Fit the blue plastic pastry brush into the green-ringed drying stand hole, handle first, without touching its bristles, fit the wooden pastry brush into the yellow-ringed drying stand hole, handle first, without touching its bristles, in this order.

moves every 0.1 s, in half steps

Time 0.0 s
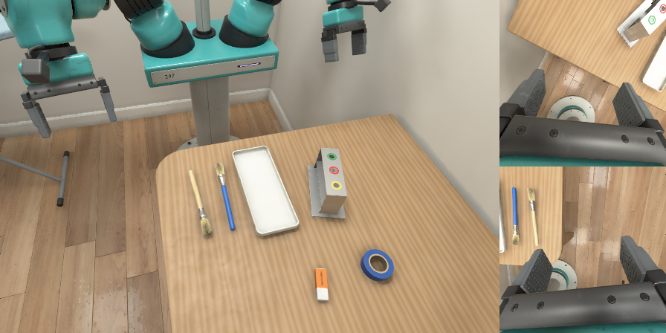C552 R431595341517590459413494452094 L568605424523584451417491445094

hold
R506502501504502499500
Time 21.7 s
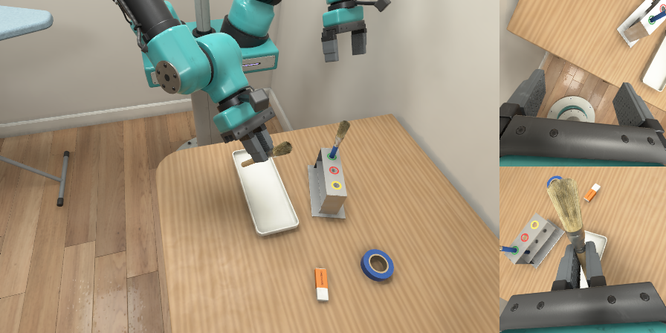C552 R515608339554566447428503430012 L568605424523584451417491445094

R564482507481480477500
R566486507481480477500
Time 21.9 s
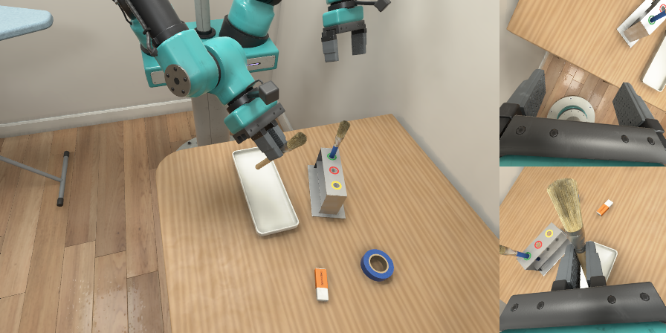C552 R522606340563557447434503425012 L568605424523584451417491445094

R567486505483480478500
R563488504483480476500
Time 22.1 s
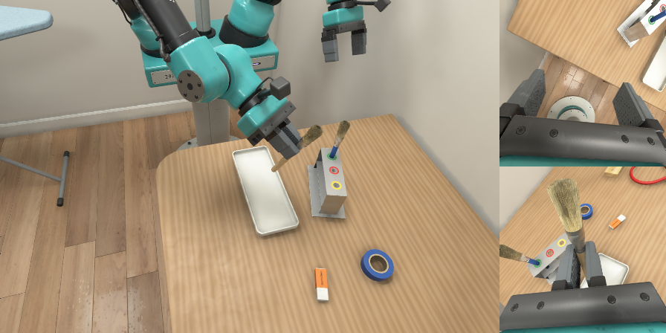C552 R529605340571547448440503420012 L568605424523584451417491445094

R564492507483480476500
R565494505483480476500
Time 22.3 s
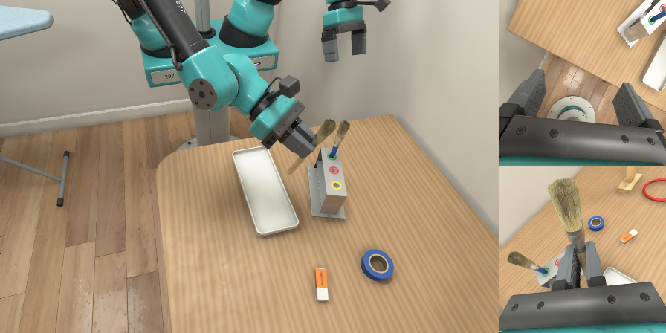C552 R536604341579537451447503416012 L568605424523584451417491445094

R567496505485478476500
R565500505487480476500
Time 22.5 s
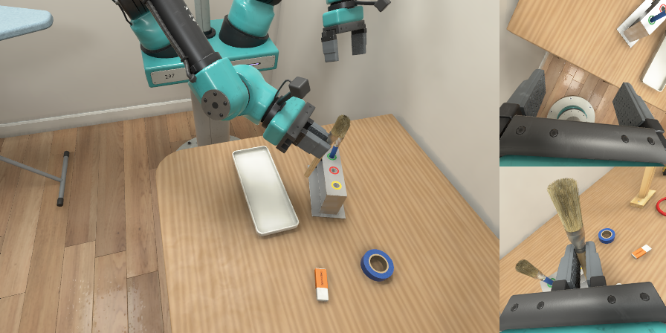C552 R544603341586527456454503411012 L568605424523584451417491445094

R561502504486484480500
R549508499489488485500
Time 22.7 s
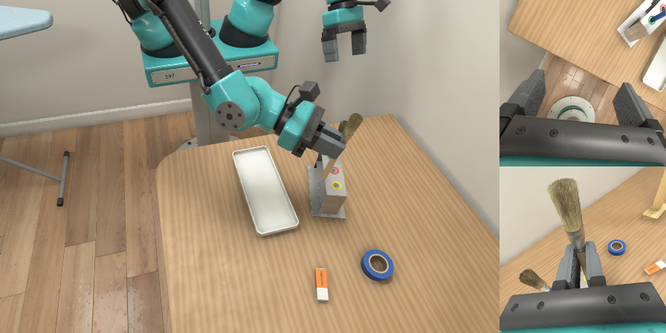C552 R551604342590518461460501408012 L568605424523584451417491445094

R540510497494492490500
R521506499
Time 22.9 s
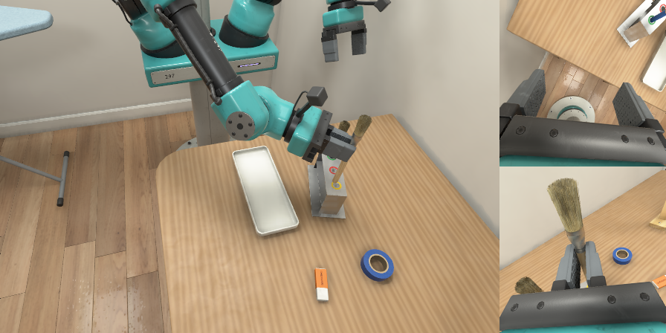C552 R555605342592514464463501407012 L568605424523584451417491445094

hold
hold
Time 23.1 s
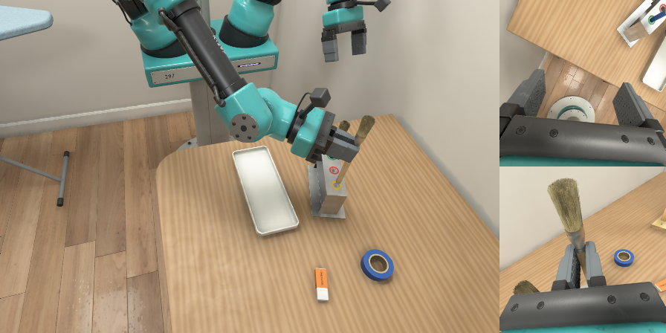C552 R556605342592513464463501407012 L568605424523584451417491445094

hold
R500504500498500500500
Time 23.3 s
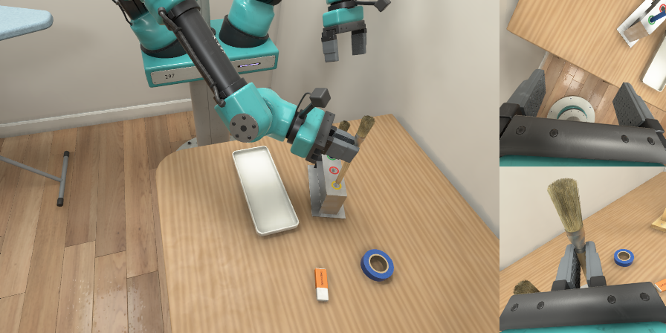C552 R556605342592513464463500407012 L568605424523584451417491445094

R502508502
R502510502
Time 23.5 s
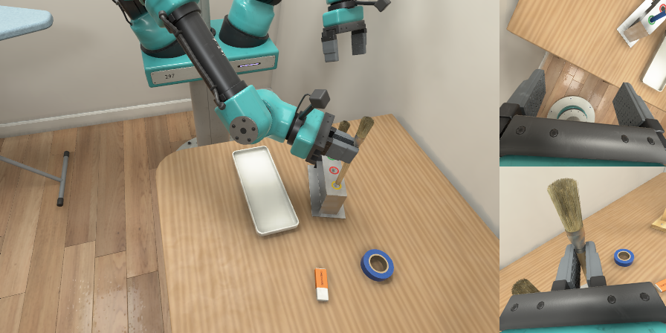C552 R556606342592513464463500407012 L568605424523584451417491445094

R500510500
R498510500
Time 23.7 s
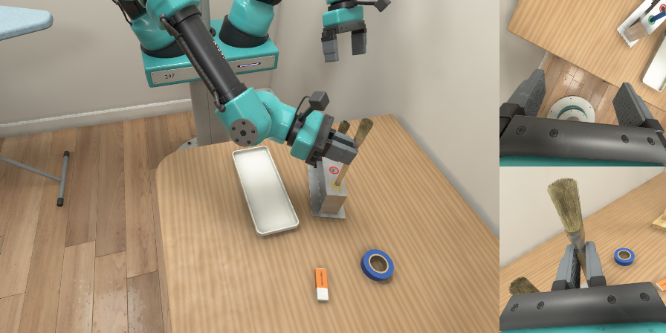C552 R556607342592513464463500407012 L568605424523584451417491445094

R500512500
R500516500
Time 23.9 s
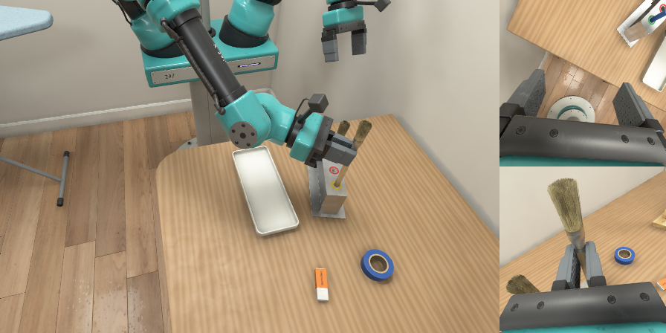C552 R556609342592513464463500407012 L568605424523584451417491445094

R500520500
R500526500
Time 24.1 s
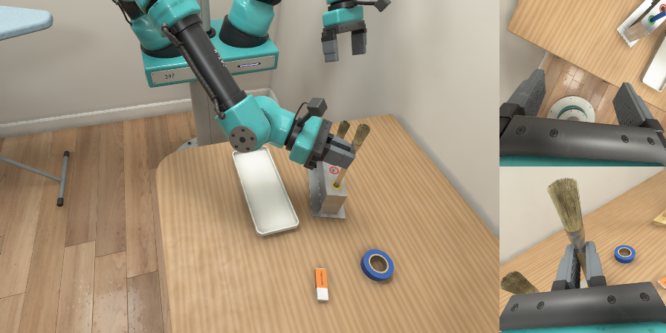C552 R556611342592513464463500407012 L568605424523584451417491445094

R500532500
R498536498
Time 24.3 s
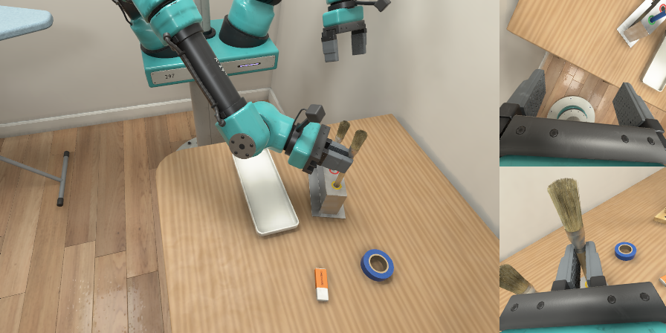C552 R556615342592513464463500407012 L568605424523584451417491445094

R500536500
R500536500
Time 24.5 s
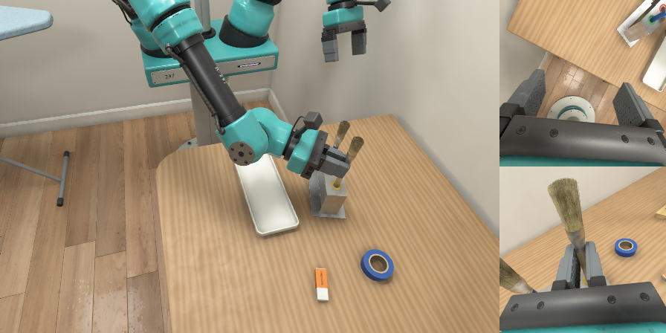C552 R556619342592513464463500407012 L568605424523584451417491445094

R500534500
R500534500
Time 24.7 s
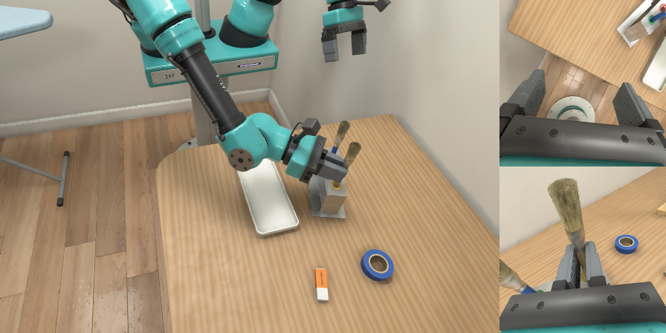C552 R556623342592513464463500407012 L568605424523584451417491445094

R500530500
R500524500
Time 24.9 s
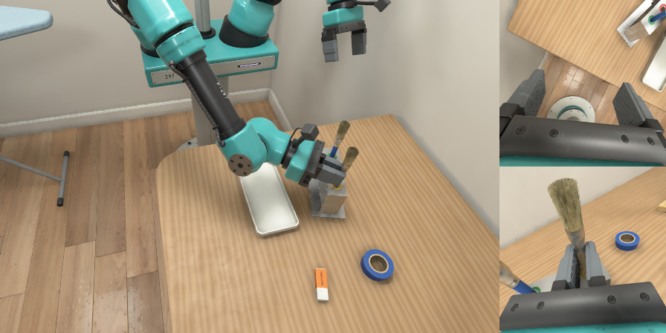C552 R556626342592513464463500407012 L568605424523584451417491445094

R500520500
hold
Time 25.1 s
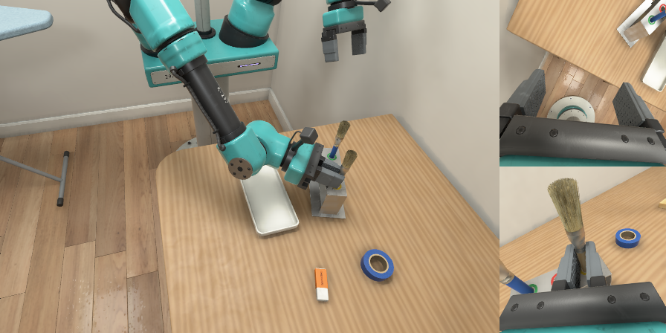C552 R556628342592513464463500407012 L568605424523584451417491445094

hold
R500502500500500500516
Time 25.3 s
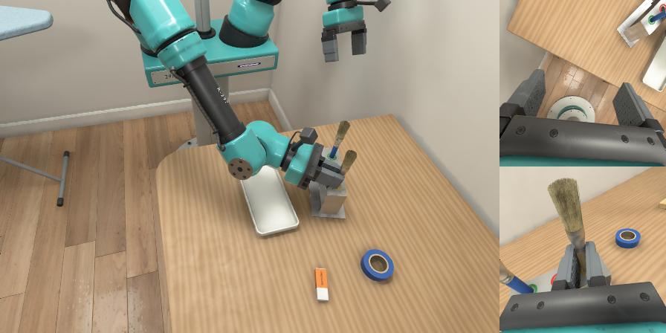C552 R556628342592512464463500407012 L568605424523584451417491445094

hold
hold
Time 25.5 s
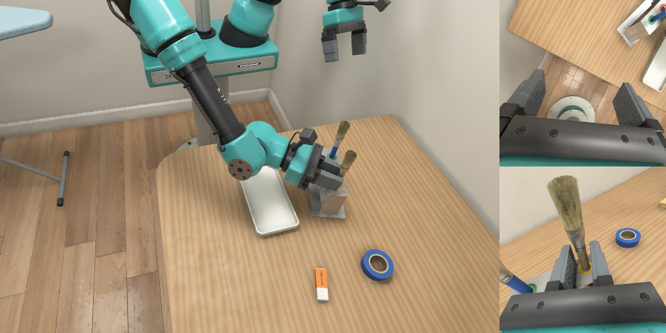C552 R556628342592512464463500407026 L568605424523584451417491445094

hold
R498498502
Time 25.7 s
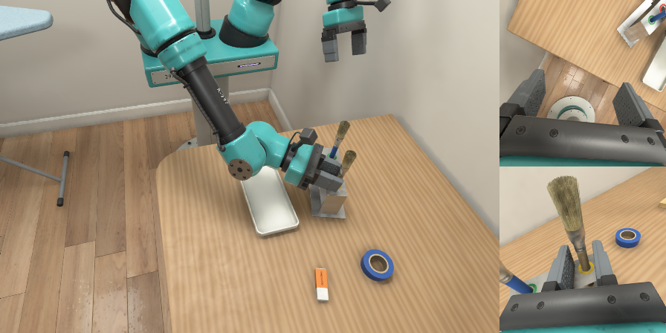C552 R556628342592513464463500407028 L568605424523584451417491445094

R482494506
R464492514500500500512
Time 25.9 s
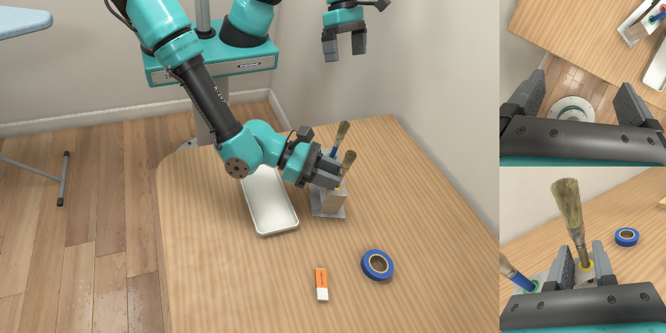C552 R553627343592512463463500407028 L568605424523584451417491445094

R447488525
R436484530500500502540
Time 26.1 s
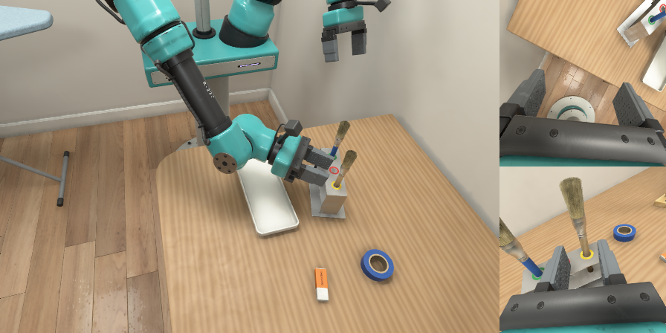C552 R547625346592513463463500407044 L568605424523584451417491445094

R429480533500500500540
R434478536500498500540
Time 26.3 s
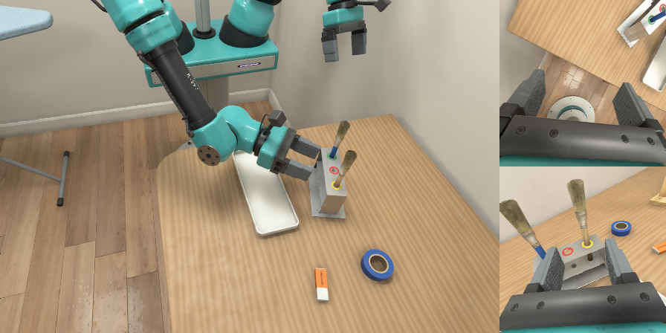C552 R539623350592513463463500407062 L568605424523584451417490445094

R441476536500498500537
R449476533
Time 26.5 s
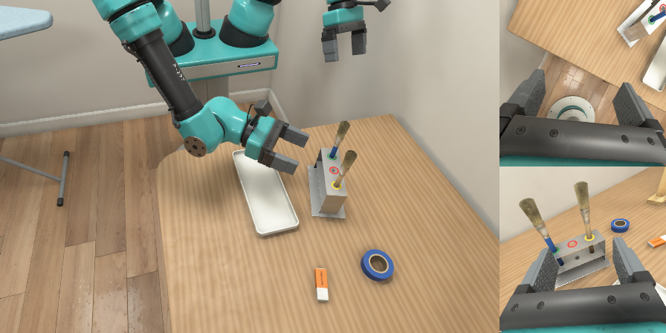C552 R533620354592513464463500407080 L568605424523584451417490445094

R461482528
R473486520
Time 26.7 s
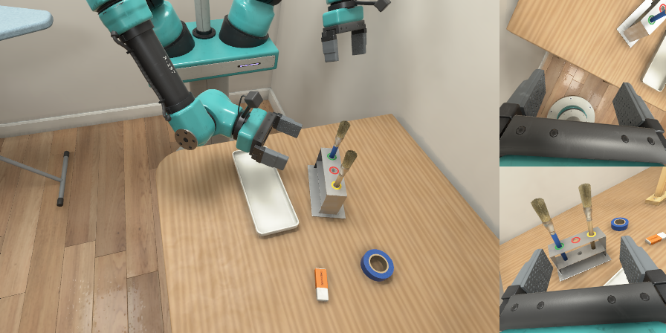C552 R529619357592513464464500407094 L568605424523584451417490445094

R487492511
hold
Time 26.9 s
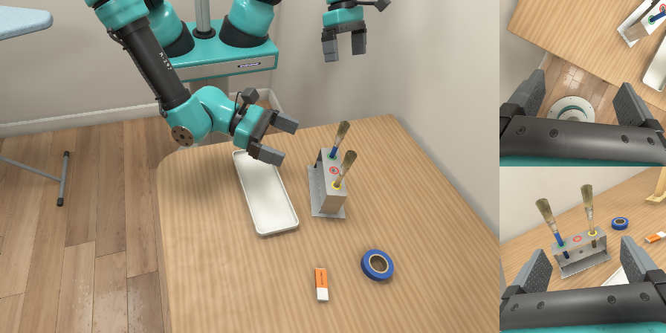C552 R528618358592513464464500407094 L568605424523584451417491445094

hold
hold
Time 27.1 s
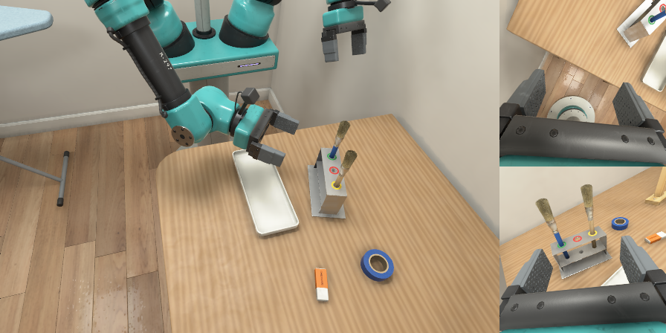C552 R528618358592513464464500407094 L568605424523584451417491445094

hold
hold
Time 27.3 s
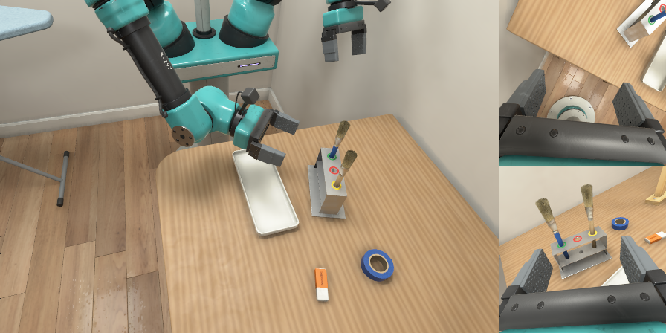C552 R528618358592513464464500407094 L568605424523584451417491445094

hold
hold
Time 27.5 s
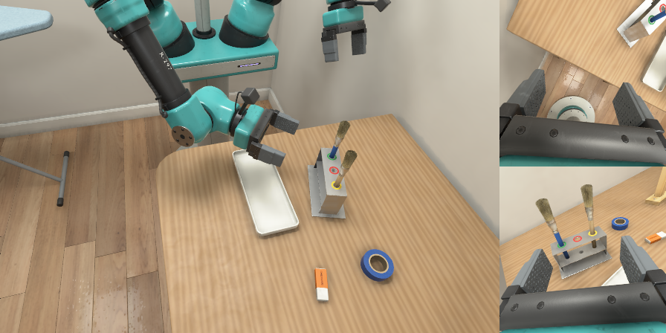C552 R528618358592513464464500407094 L568605424523584451417491445094

done
